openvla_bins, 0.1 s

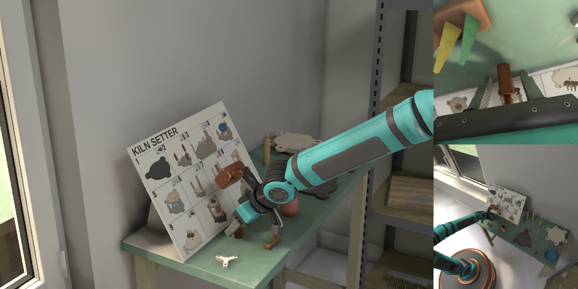R 54 219 1495, -44 58 68, -67 30 -69, 52. Camera 789, -3 -93 -37

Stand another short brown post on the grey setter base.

128 128 128 128 128 128 28
